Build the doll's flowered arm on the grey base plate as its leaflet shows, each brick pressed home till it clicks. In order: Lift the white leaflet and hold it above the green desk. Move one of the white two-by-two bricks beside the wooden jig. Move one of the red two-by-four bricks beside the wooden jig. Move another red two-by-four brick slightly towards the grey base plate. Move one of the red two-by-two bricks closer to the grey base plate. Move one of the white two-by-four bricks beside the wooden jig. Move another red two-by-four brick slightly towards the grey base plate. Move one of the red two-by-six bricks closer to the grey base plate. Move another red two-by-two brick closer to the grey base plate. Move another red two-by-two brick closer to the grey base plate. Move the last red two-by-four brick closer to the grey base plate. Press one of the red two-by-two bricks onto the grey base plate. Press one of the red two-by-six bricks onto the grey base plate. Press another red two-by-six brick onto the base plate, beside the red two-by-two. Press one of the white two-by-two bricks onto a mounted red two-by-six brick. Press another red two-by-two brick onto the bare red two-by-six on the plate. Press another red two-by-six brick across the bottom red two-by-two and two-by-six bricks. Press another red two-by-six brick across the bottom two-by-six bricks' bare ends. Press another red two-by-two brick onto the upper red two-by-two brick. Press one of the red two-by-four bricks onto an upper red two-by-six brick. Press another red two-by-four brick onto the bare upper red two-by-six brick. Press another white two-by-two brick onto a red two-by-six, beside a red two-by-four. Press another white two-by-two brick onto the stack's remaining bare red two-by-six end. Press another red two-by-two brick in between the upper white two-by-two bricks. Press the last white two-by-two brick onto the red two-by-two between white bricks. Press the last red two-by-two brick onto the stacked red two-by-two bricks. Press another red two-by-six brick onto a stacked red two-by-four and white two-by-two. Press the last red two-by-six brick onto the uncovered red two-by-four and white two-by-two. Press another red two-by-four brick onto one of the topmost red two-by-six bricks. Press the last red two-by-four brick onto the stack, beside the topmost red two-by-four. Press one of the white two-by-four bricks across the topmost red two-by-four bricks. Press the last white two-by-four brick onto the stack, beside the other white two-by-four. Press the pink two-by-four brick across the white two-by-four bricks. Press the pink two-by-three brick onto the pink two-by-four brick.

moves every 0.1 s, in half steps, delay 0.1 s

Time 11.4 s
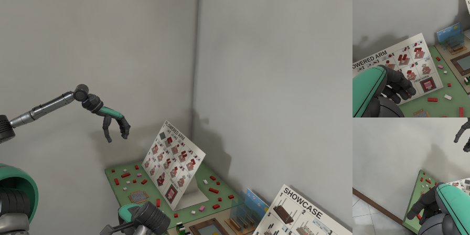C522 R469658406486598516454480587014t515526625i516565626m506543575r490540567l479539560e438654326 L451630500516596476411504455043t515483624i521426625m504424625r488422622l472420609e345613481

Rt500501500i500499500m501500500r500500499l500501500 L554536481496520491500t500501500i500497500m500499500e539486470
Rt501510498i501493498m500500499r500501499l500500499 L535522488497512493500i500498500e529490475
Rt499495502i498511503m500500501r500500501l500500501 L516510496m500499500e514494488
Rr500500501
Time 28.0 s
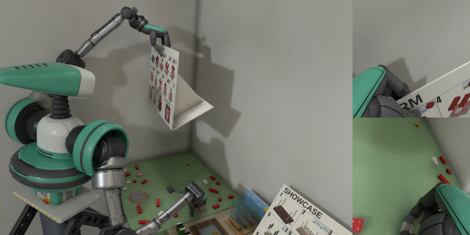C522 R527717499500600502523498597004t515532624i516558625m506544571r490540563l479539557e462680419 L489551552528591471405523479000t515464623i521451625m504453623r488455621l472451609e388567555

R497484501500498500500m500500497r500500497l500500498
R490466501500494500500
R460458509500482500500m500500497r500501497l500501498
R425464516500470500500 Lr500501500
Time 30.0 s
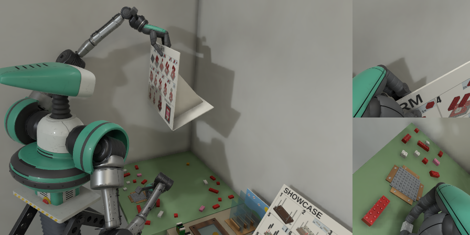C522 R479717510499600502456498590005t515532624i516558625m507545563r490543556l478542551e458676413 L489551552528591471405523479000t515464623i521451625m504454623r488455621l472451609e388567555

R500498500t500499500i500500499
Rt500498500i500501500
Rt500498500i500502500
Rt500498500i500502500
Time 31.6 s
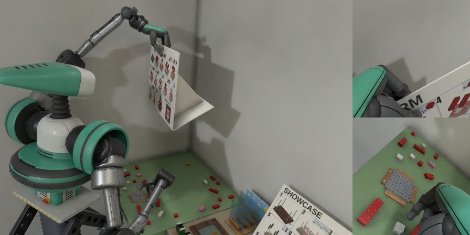C522 R484710510500600502455498589011t515528624i515565626m507543573r490541564l479540558e465676415 L489551552528591471405523479000t515465624i521452625m504454623r488455621l472451609e388567555

R615490504500492500500m499501501r500499501
R620498502501492498500
R620500502501492498500
R619498504500494500500
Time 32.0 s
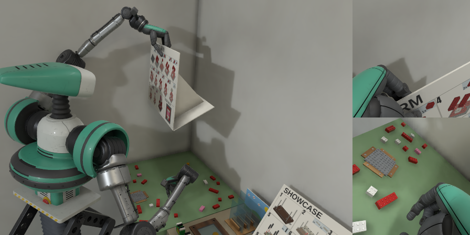C522 R509708510499600502450498587011t515528624i515565626m506543574r490540566l478539559e480674423 L489551552528591471405523479000t515465624i521452625m504454623r488455621l472451609e388567555

R619498504498494499500
R620500502499492497500
R617502503501492498500
R606504503501494498500
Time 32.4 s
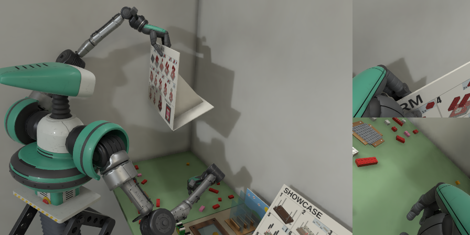C522 R534708511498600502445498584011t515528624i515565626m506543574r490540566l478539559e495668435 L489551552528591471405523479000t515465624i521452625m504454623r488455621l472451609e388567555

R590508503499496497500
R563512503499496497500
R538516502
R516512500
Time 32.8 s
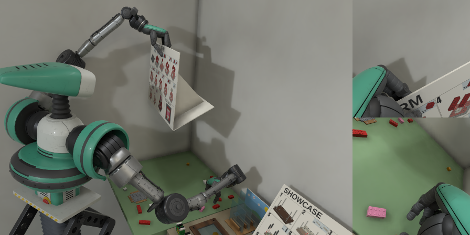C522 R551710511498600502443498582011t515528624i515565626m506543574r490540566l478539559e503664445 L489551552528591471405523479000t515465624i521452625m504454623r488455621l472451609e388567555

hold
hold
hold
R502502492500502500500
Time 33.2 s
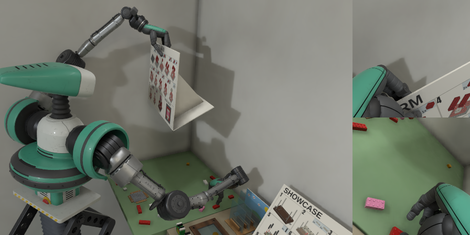C522 R553711511499600502443498582011t515528624i515565626m506543574r490540566l478539559e503664445 L489551552528591471405523479000t515465624i521452625m504454623r488455621l472451609e388567555

R507508488
R506512490498502499500
R502516497
R498522499
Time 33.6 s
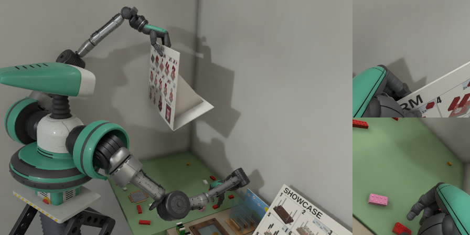C522 R554713509499600501444499583011t515528624i515565626m506543574r490540566l478539559e502664445 L489551552528591471405523479000t515465624i521452625m504454623r488455621l472451609e388567555

R498522499
R500516500
R500510500
hold
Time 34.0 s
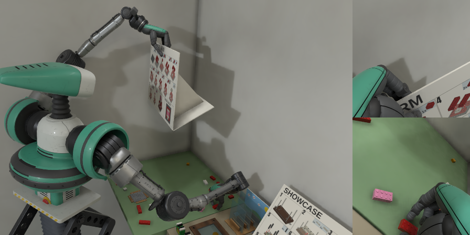C522 R554717509499600501444499583011t516529624i515565626m506543574r490540566l478539559e502665445 L489551552528591471405523479000t515465624i521452625m504454623r488455621l472451609e388567555

hold
hold
R500502500t500503500i500497500
R502502501t499505500i500495500
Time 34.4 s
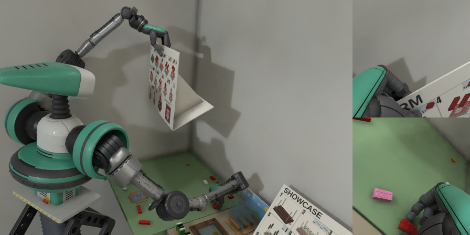C522 R554717509500600501444499583011t515529624i515565626m506543574r490540566l478539559e502665445 L489551552528591471405523479000t515465624i521452625m504454623r488455621l472451609e388567555

Ri500494500 Lt502472488r501500500
R499500502502498501500t499505500i500494500
Rt499501500i500497500
Rt500505498i501495498
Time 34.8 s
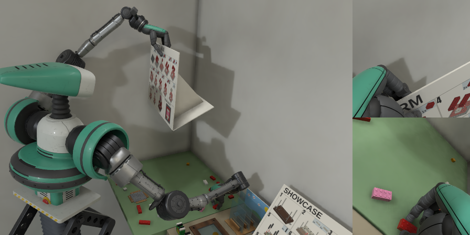C522 R554717509500600501443499582005t515532625i515560626m506543574r490540566l478539559e502664446 L489551552528591471405523479000t515465624i521452625m504454623r488455621l472451609e388567555

Rt501510497i502491497m500500497r500500498l501501498
Rt501513496i502489496r500500497
Rm500500497r500500497l501501497
Ri501489496m500500497r500500497
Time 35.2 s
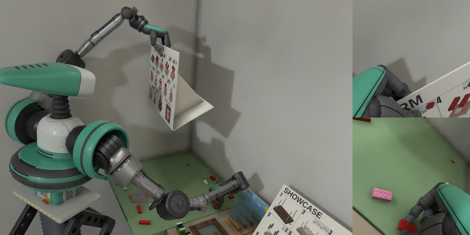C522 R554717509499600501443498582004t515533624i516559626m506544571r490540564l479540558e502664446 L489551552528591471405523479000t515465624i521452625m504454623r489455621l472451609e388567555

R498498499m500500497r500500497l500500498
R497482501500502500500m500500497r500500497l500500498
R489464503500506500500
R455458513500512500500t502512496m500500497r500501497l500501498
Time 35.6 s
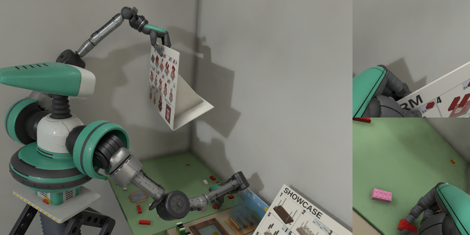C522 R554714510499600501444498583004t515533624i516558625m506544568r490540560l479540555e502664444 L489551552528591471405523479000t515465624i521452625m504454623r489455621l472451609e388567555

R418466523500520500500
R393480531499526502500e442540449
R382490537501528503500m500500497r500501498l500501498
R380496540502528501500
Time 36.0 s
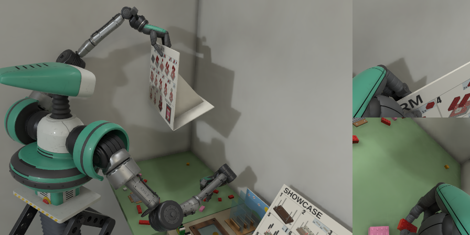C522 R536709515500600501457499590004t515533624i516559625m506544566r490541558l478541553e491672434 L489551552528591471405523479000t515465624i521452625m504454623r489455621l472451609e388567555

R380498540500528500500
R379496539499528502500m500501499r500501499
R379496539501528503500e437532488
R380498537502528501500e435532496
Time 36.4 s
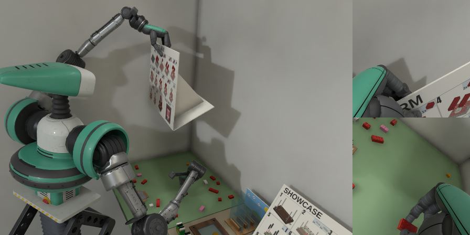C522 R510709524500600501477500597004t515533624i516559625m506545563r490542556l478542551e478678429 L489551552528591471405523479000t515465624i521452625m504454623r489455621l472451609e388567555

R381502538502528501500e438530502
R388510538501526503500e439528508
R402518535501524503500e437526511
R431526522500518500500
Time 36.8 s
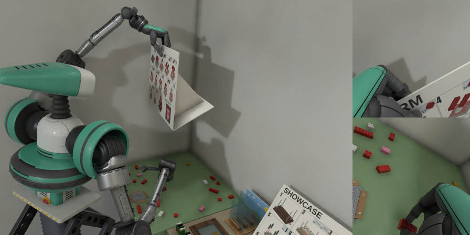C522 R486710532500600501497499600004t515533624i516559625m506545563r490542556l478542551e465684430 L489551552528591471405523479000t515465624i521452625m504454623r489455621l472451609e388567555

R461532511500512500500
R482528506500508500500
R495520501500506500500
hold
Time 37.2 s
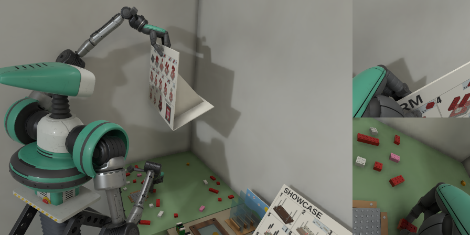C522 R478716535500600501506499600004t516533624i516559625m506545563r490542556l478542551e459685430 L489551552528591471405523479000t515465624i521452625m504454623r489455621l472451609e388567555

R500504500
R500500500
hold
hold
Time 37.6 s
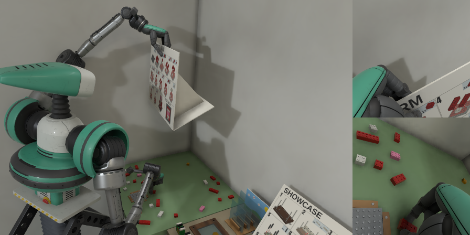C522 R478717535500600501506499600004t516533624i516559625m506545563r490542556l478542551e459685430 L489551552528591471405523479000t515465624i521452625m504454623r489455621l472451609e388567555

Lt503473488m501513490r499500500
Rt501506498i501494498
Rt499500500i500499500
Rt500499500i500501500 Lr501503499
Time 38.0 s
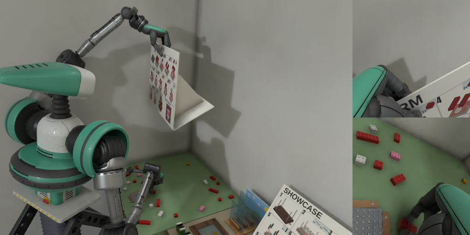C522 R478717535500600501506499600005t516533624i516559625m506545563r490542556l478542551e459685430 L489551552528591471405523479000t515465624i521452625m504454623r488455621l472451609e388567555

Rt500499500i500502500
Rt501498500i500502500
Rt500498500i499503500
Rt500498500
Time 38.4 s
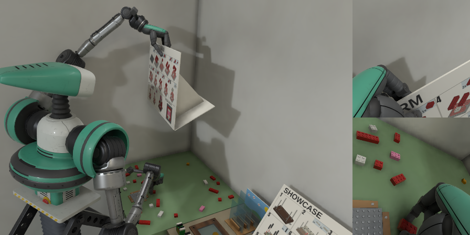C522 R478717535500600501506499600008t516530624i516562626m506545563r490542556l478542551e459685430 L489551552528591471405523479000t516465624i521452625m504454623r488456621l472451609e388567555

Ri500503500m500498503r500500503l501498502
Rm500499503r500499504l500499503
Rm500499507r500498508l500498506
Rm500500505
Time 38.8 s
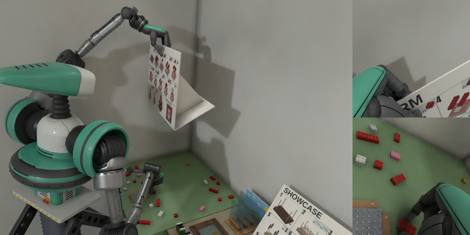C522 R478717535500600501506499600010t515529624i515565626m506544566r490541559l478540554e459685430 L489551552528591471405523479000t516465624i521452625m504454623r488456621l472451609e388567555

R500498500l500500503
R500488500501496498500m500500502r500500502l501500502
R497470501501490498500m500500502r500500502
R490462513501476498500m500500502
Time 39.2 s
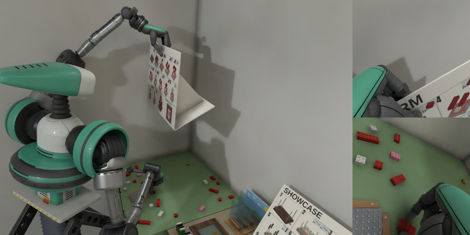C522 R478715535501600502504498600011t515529624i516565626m506543571r490540565l479540558e461685430 L489551552528591471405523479000t516465624i521452625m504454623r488456621l472451609e388567555

R481462531504456498500m500500502l500500501
R475472546505442496500m500500502
R470480554505440496500m500500502e557500565
R468490558505440496500e544500573
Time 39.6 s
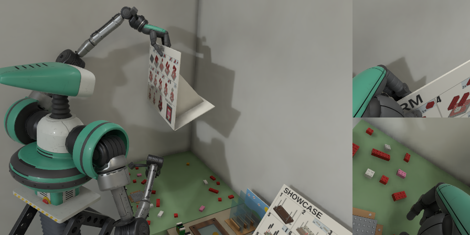C522 R474709542502600504472497596010t515529624i516565626m506543573r490540566l479539559e473685440 L489551552528591471405523479000t516465624i521452625m504454623r488456621l472451609e388567555

R465494558507438497500e538498577
R466496557507438497500e533494581
R466498557507440497500e526492585
R468498558507440497500e519488589
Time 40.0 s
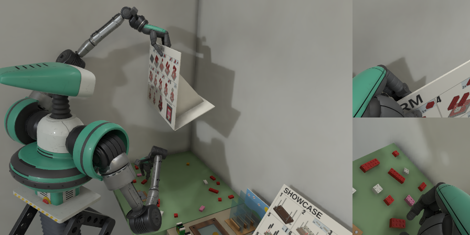C522 R468708554502600508433495574010t515529624i516565626m506543574r490540566l479539559e480684457 L489551552528591471405523479000t516465624i521452625m504454623r488456621l472451609e388567555

R467498559507440497500
R468500558507440497500
R468500558505440496500
R468498558506440494500
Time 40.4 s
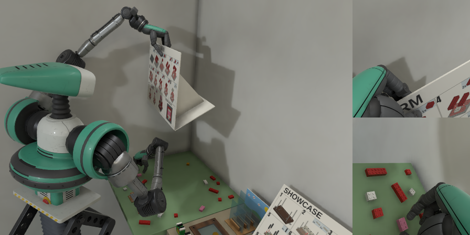C522 R461708567499599512407495538010t515529624i516565626m506543574r490540566l479539559e482679478 L489551552528591471405523479000t516465624i521452625m504454623r488456621l472451609e388567555

R466498557508440495500
R466502557507440497500e494448595
R468504558505440496500e488438598
R475508550506446494500
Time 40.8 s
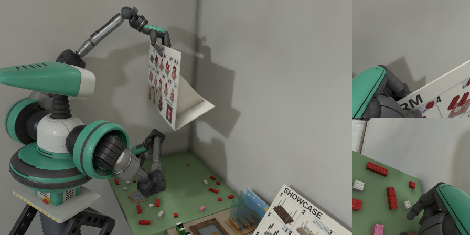C522 R454708579496599515400497494010t515529624i516565626m506543574r490540566l479539559e480668499 L489551552528591471405523479000t516465624i521452625m504454623r488456621l472451609e388567555

R477514538505456496500
R487514522504470498500
R495506509
R499500502
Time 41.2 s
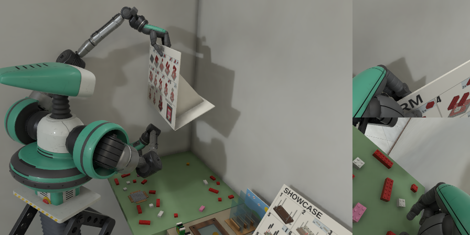C522 R450711586494599516406499466010t515529624i516565626m506543574r490540566l479539559e475661509 L489551552528591471405523479000t516465624i521452625m504454623r488456621l472451609e388567555

hold
R500500500500500500500
R500500500
hold
